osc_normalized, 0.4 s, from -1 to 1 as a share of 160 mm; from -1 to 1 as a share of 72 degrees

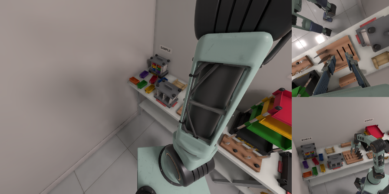R 337 -221 159, 2 -1 -100, 86 50 1, 38. Base. Camera -5 131 647, 63 -3 -78, -6 -100 0

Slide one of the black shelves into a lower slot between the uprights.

[-0.221, -0.115, -0.033, 0.013, 0.125, 0.505, 0.44, 0.000, 0.000, 0.000]
